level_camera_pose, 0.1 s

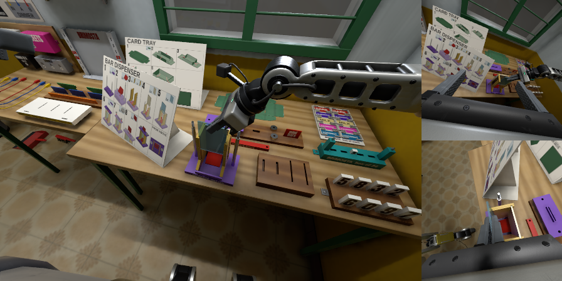R 4 310 320, -59 79 18, 30 0 95, 3. L -278 80 238, 50 50 71, 87 -24 -44, 110. Base. Camera 527, 0 75 66, 100 0 0
R501578330441579518530500595003 L430520309550550571587476456110 B500500500

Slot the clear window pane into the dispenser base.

R501587330441579518530500595000 L430520310
